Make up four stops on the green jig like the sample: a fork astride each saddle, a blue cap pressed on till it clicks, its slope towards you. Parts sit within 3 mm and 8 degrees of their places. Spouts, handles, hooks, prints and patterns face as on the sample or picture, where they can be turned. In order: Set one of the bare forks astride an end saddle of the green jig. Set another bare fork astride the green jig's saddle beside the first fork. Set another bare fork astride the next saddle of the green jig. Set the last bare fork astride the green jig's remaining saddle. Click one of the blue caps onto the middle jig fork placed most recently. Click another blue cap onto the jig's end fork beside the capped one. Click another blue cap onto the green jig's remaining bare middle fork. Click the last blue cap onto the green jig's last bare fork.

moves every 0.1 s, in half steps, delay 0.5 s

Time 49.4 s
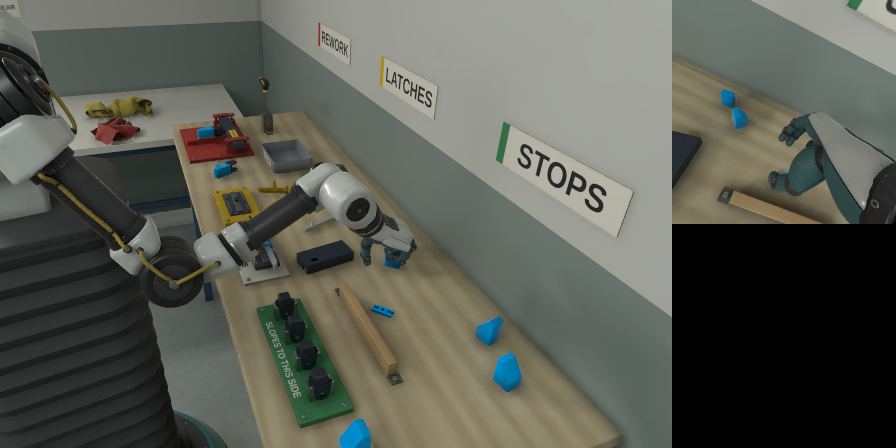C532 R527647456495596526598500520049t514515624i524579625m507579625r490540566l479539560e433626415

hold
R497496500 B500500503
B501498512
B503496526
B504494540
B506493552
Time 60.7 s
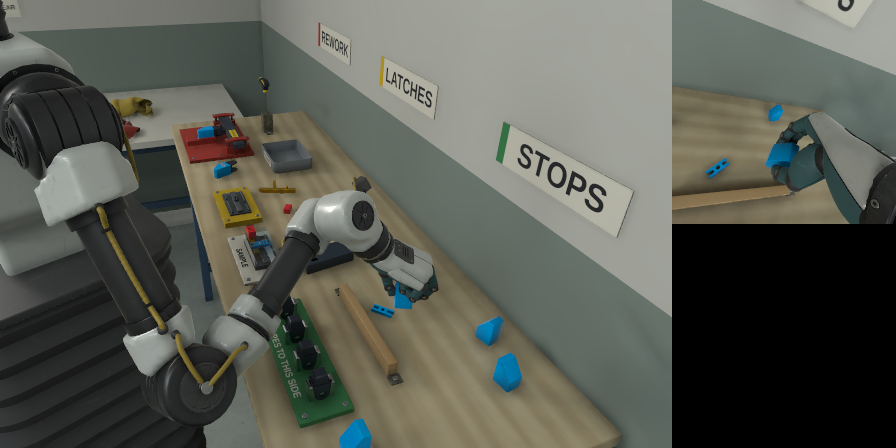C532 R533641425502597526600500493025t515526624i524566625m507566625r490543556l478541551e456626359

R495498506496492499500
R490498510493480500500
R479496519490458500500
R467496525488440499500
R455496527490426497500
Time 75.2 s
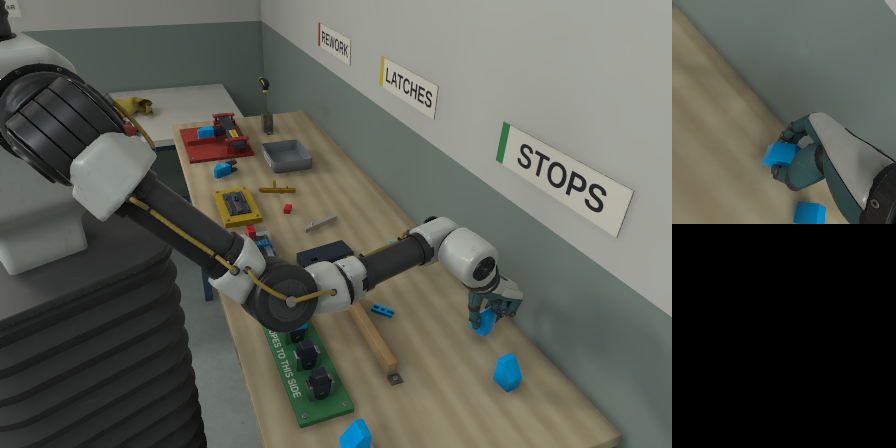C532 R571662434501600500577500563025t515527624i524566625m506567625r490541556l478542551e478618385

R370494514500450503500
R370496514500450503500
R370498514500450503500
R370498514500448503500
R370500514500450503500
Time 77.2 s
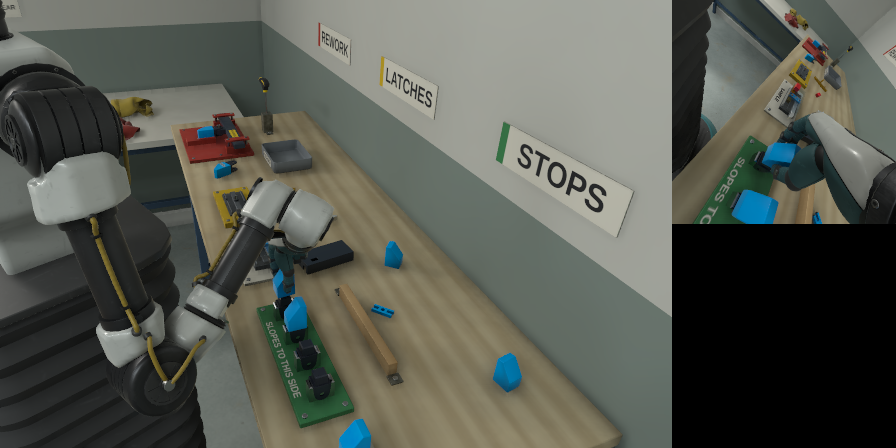C532 R478652444500600500463500593025t515527624i524566625m506567625r490543556l478542551e439635371

R499526502502502501500
R499520502
R498514503500502500500
R498506503
hold
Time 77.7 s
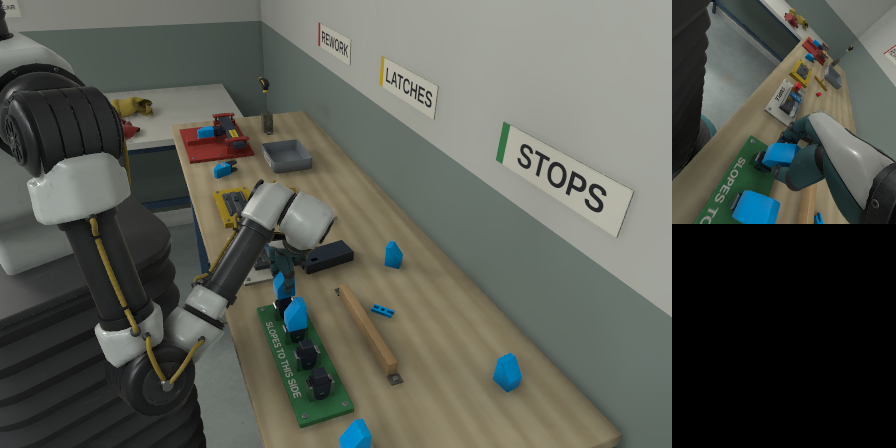C532 R478655444499600500464499593025t515527624i524566625m506567625r490543556l478542551e437635371

R499502502
hold
hold
R499514502t504538483i497479492m500482492
R499526502t505542480i497477491m500480491
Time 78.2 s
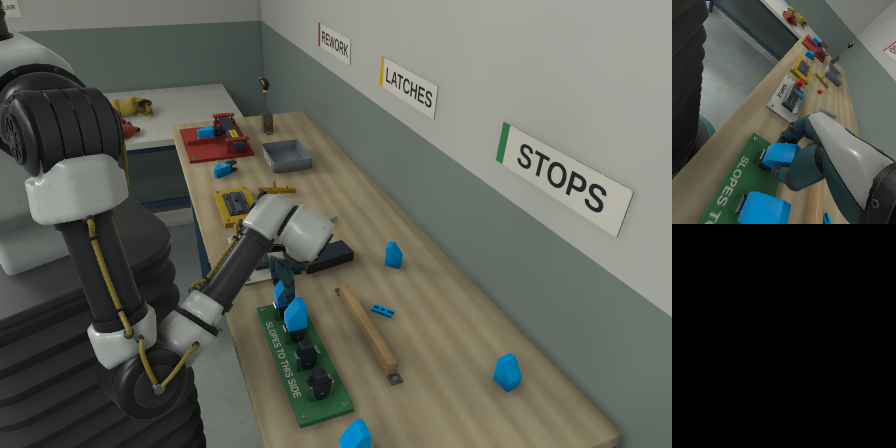C532 R478658444499600501465499594025t515526624i524566625m506567625r490543556l478542551e436636371

R499532502t505543479i497477491m499480491
R499536502499500502500t506543479m499480491
hold
hold
hold
R499512502t505539483i499480493m499483494
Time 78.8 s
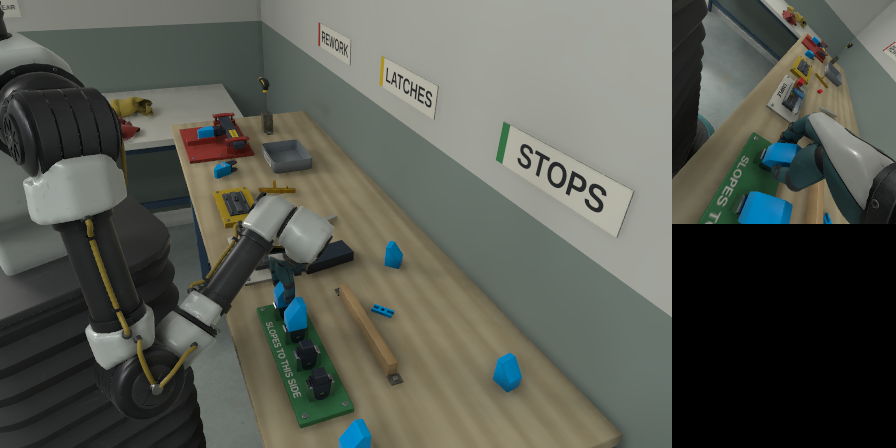C532 R478659444500600502465498594024t514527624i522565625m505566624r490543556l478542551e435636371

R499492502t504536485i499482494m499485494
R499478502t504534487i498483495m499486495
R497468500t503532488i497484495
R497472500t503531489i498484495m499486495
Rt503529490i498484495m499487495
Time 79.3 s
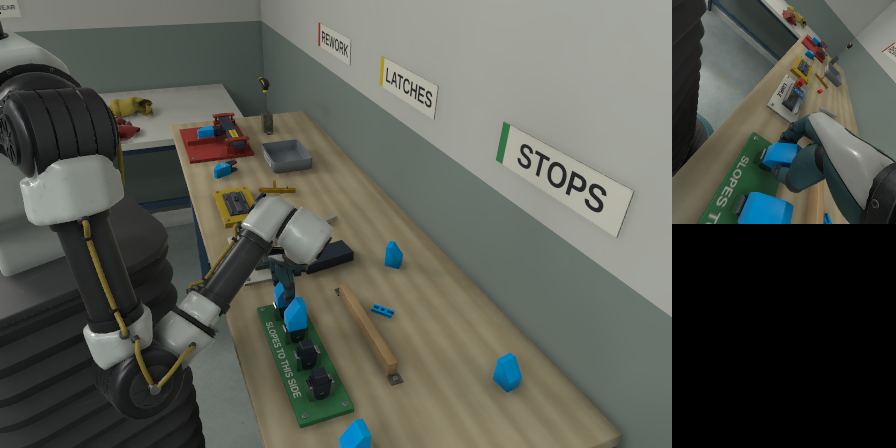C532 R478659444500600502465498594025t515526623i523565625m507566624r490543556l478542551e435636371

Ri498485495
Rt503528490
hold
Rt503528491
hold
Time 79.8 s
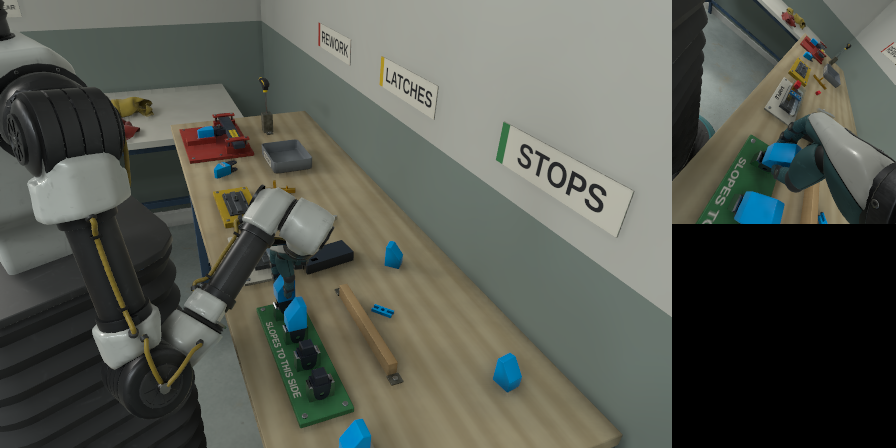C532 R478655444499600501465499594025t515526624i524566625m506567625r490543556l478542551e438635370

R499498504
hold
hold
hold
R499508502
R499516502
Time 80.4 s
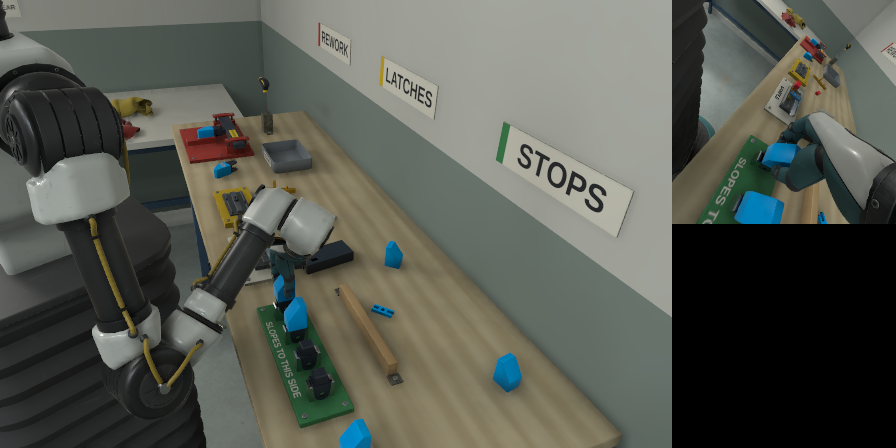C532 R478655444499600501465499594025t515526624i524566625m506566625r490543556l478542551e438635370

R499520502
R499516502t502521494i499489497m500491497
Rt501507498i500496499m500497499
Rt500499500i500501500m500501500
Rt500497500i500503500m500503500
Rt500496500i500505500m500505500
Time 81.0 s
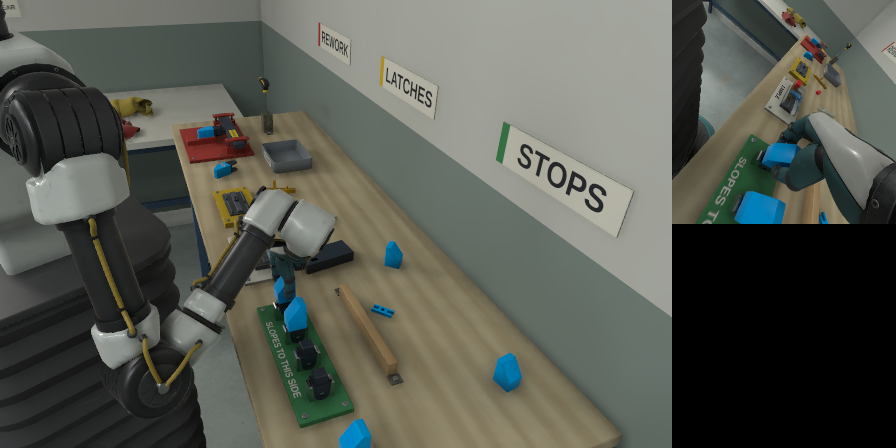C532 R478657444499600501465499594025t515526624i524566625m506566625r490543556l478542551e436636371

R499500502t500494500i500508500m500508500r500498504l500498503
Rt500496500i500506500m500504500l500499503
Rt500498500i500503500r500498507l501498505
Rr500500504l501499503
Rt500501500r500500502
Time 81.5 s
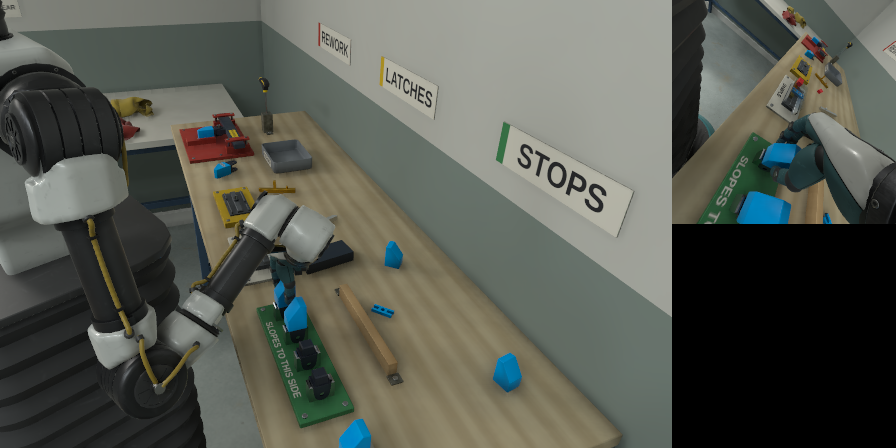C532 R478659444499600501465499594031t515523624i524568625m507569625r490543556l478542551e436636371

Rr500500502l500500502
hold
Rr500500502
Rr500500502l501500502
R498490503t500497500i500503500m500503500
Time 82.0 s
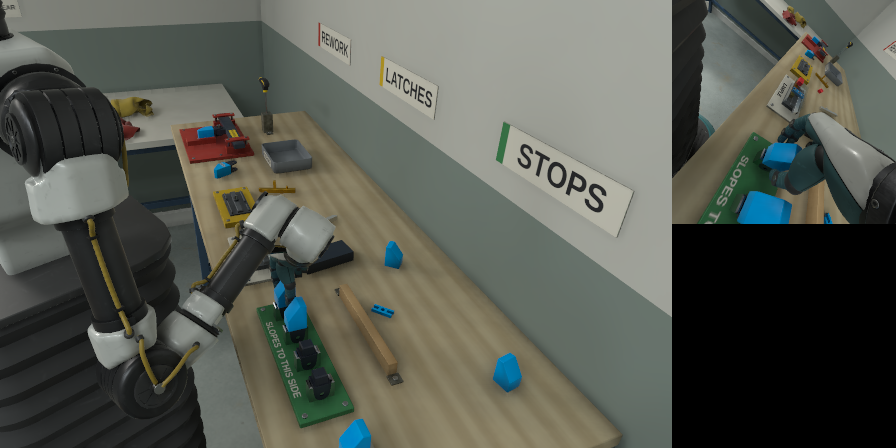C532 R478659444499600501465499594040t515519624i524575625m507574625r490541563l478540557e436636371

R498474503
R500452503t500496500i500503500m500504500
R504432501500502500500i500502500
R523434492499510502500
R553456482499520504500
R583480472498532506500
R606494464497540508500
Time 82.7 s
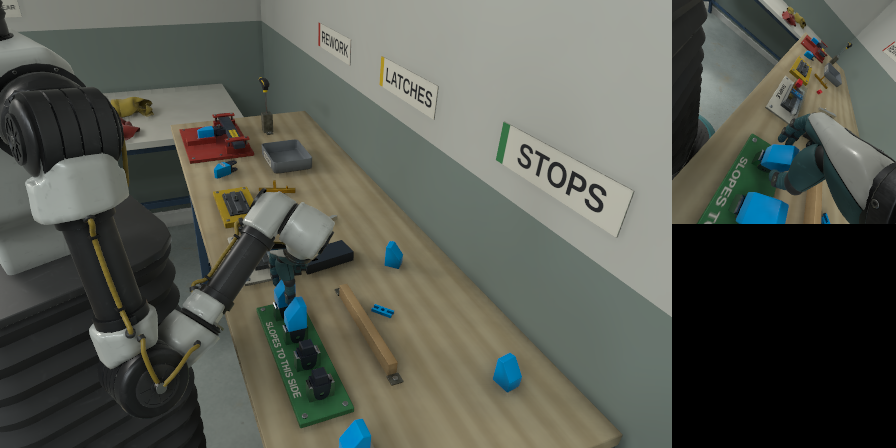C532 R478655444499600501465499594046t515516624i524577625m507577625r490541566l479540559e438635371

R614498460498546509500
R617498460500546507500
R617498460500546507500
R617496460500546507500
R618496458501548508500
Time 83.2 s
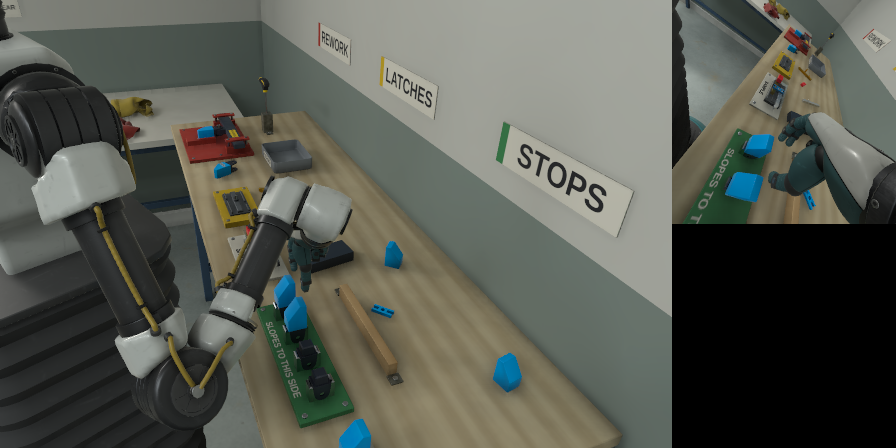C532 R492646439496600500483499598049t515515624i524579625m507579625r490541566l479540559e458623354

R618498458502546507500
R618500458502546507500
R617500460501546506500
R615506459502546507500
R614518457504546505500
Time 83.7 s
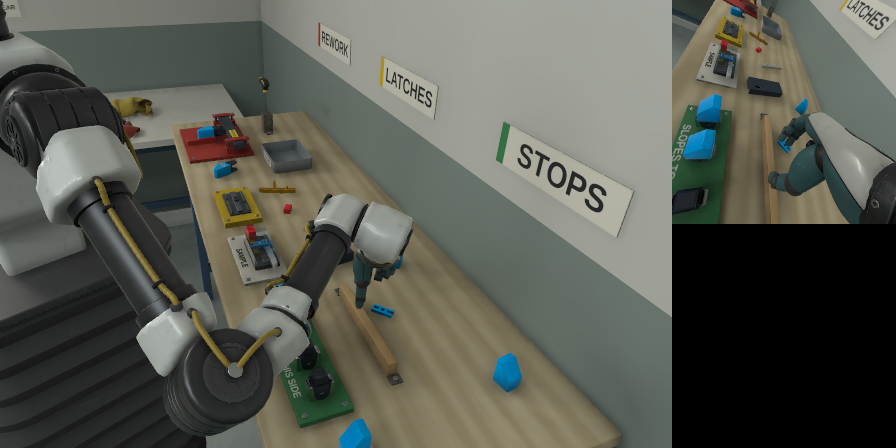C532 R520646428489599503521499598049t515515624i524579625m507579625r490541566l479540559e472603341

R617528457504546505500
R614532457504546505500
R614532457504546505500
R611532458505544504500
R592528466503538502500
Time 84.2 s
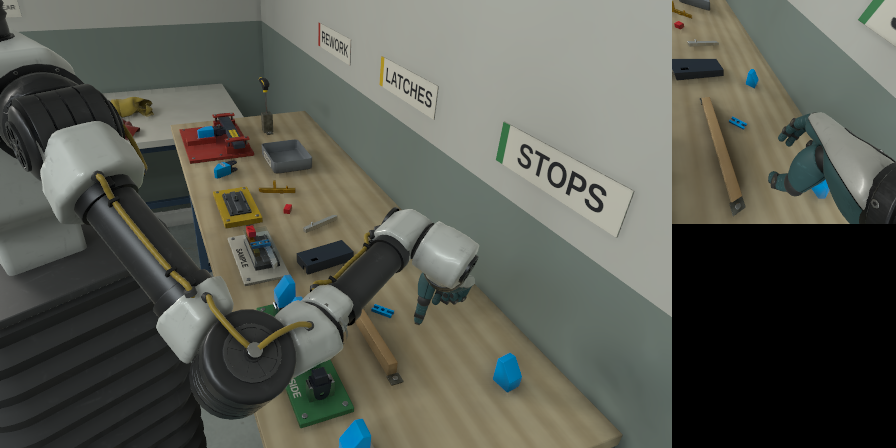C532 R551648416485598512559500580049t515515624i524579625m507579625r490541566l479540559e478602346

R564520478502526501500
R533510489500514500500
R511502498500506500500
hold
hold
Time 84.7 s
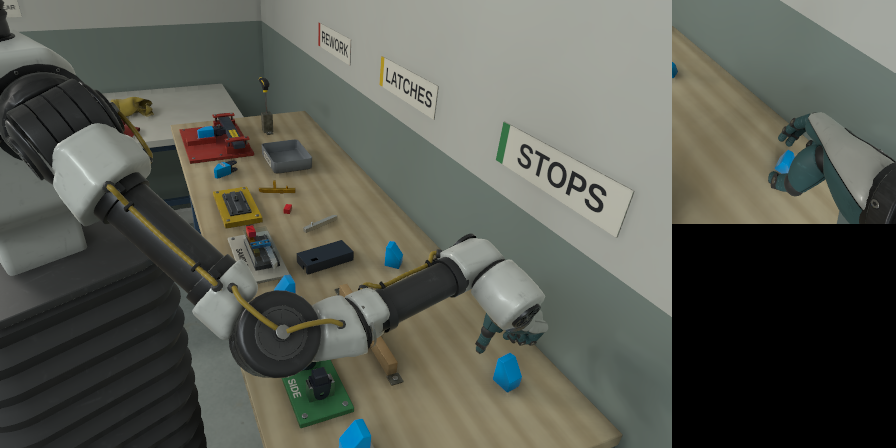C532 R575655407486597521582500557049t515515624i524579625m507579625r490541566l479540559e485605363

hold
hold
hold
R494494498
hold
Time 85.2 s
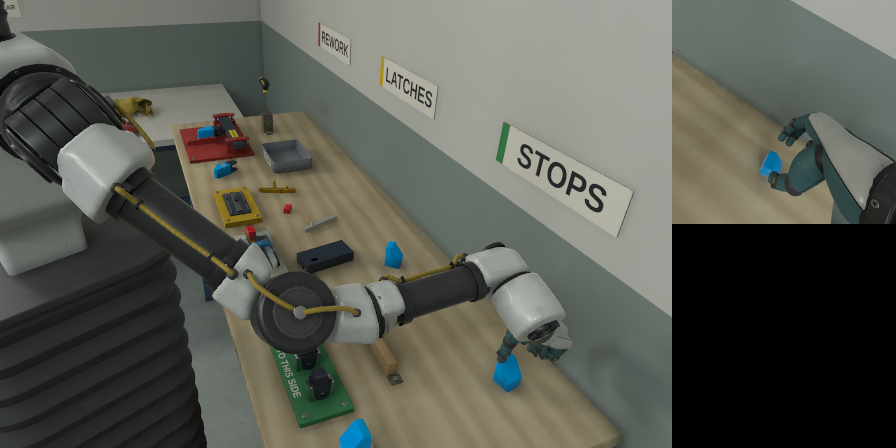C532 R580657405486597522586501551049t515515624i524579625m507579625r490541566l479540559e488604368

R494494498
hold
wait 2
R497510500
R497526500t500501500i500499500
R494540501m500499500
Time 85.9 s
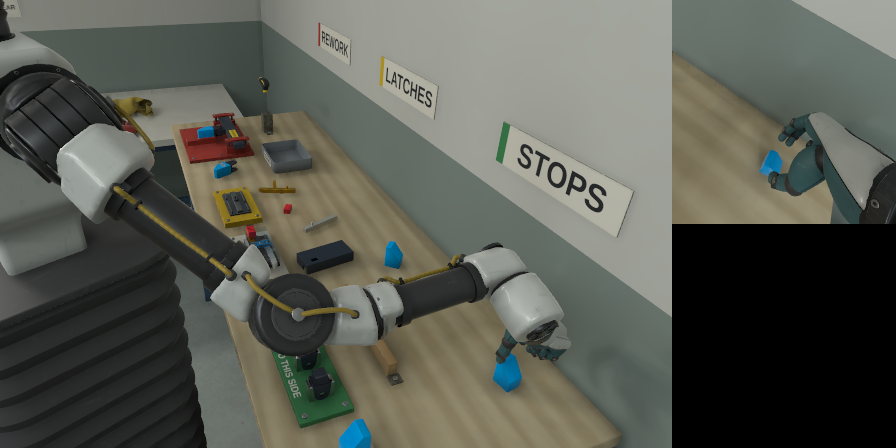C532 R580657405486597522586500552049t515515624i524579625m507579625r490541566l479540559e487604367

R494540501m500500501
R496538499t501506500i499497500m500498500
R496534499t501500500i500499500m499500500
R494526501t501506499i500497499m500496499
R494516501t500499500i501500500m500499500
Ri500501500
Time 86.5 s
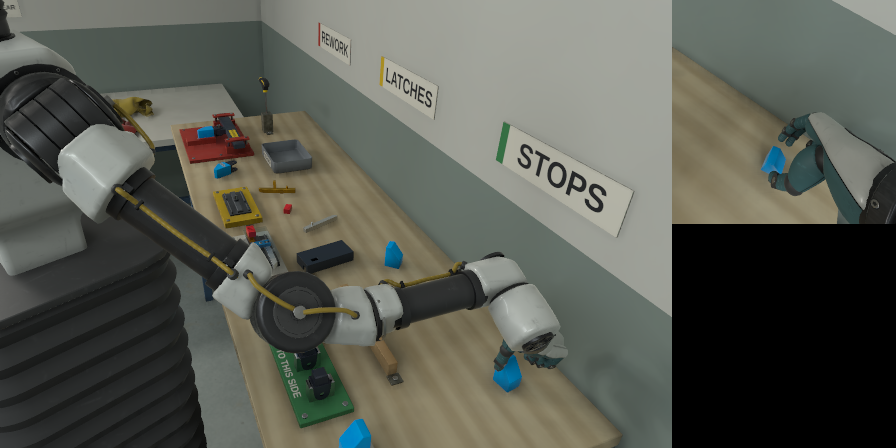C532 R580664405486597522586501552047t515516624i524578625m507578625r490541566l479540559e487605371

hold
hold
Rt500511500i500488500m500488500
R496496499i500488500
Rt500511500i500488500m500488500
